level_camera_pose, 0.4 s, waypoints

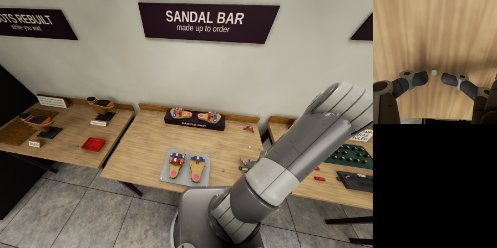R 408 865 266, 0 100 0, 17 0 98, 23, tips 0 -24 157, 30 124 157, 0 22 160, -30 124 157. Base. Camera 1702, 0 76 65, 100 0 0
R602716316500600500517500598023t500500500i500500500m500500500r500500500 B500500500

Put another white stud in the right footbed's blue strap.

R602718316500600500517500598022t500503500m500498500
